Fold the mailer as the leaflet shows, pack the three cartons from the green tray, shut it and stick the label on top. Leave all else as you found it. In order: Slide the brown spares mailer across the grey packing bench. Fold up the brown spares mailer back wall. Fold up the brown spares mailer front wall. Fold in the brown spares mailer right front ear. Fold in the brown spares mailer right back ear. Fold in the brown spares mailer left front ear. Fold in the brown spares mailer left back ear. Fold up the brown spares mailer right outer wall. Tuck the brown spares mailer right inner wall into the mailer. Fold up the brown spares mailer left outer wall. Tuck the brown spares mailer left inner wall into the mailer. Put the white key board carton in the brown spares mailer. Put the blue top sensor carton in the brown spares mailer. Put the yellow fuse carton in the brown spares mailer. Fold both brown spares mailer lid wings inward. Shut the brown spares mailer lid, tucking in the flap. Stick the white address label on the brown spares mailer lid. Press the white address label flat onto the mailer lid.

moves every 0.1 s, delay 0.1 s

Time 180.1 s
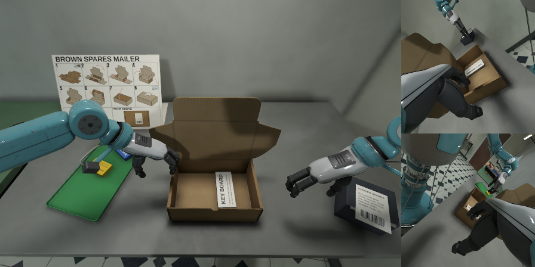C544 R568612313499600500400499501076t515501625i521593625m504593626e630559256 L465614329500600500403500476064t515493624i521414625m504414625e386565279 E500545

L452500506500492501500
L452500506500492500500
L453500507500492500500
L456502511500491500500
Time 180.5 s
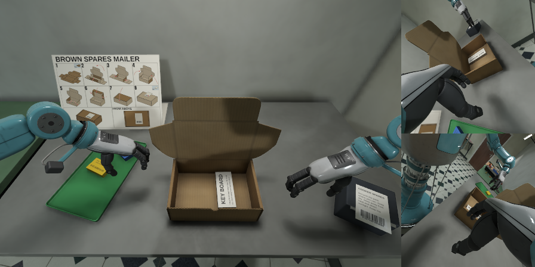C544 R568612313499600500400499501076t515501625i521593625m504593626e630559256 L445614331500600500407500464064t515493624i521414625m504414625e378562269 E500545

L469508524500489500500
L483514537500487501500e509503513
L491517544500486501500
L492517546500486501500
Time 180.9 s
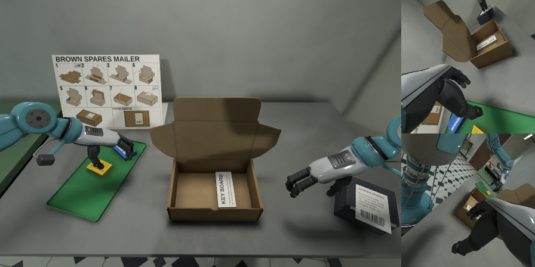C544 R568612313500600500400499501076t515501625i521593625m504593626e630559256 L435619345500600500414500449064t515493624i521414625m504414625e380563272 E500545

L492517545500486500500
L492517545501486500500
L492517546501486500500
L493515543501487501500
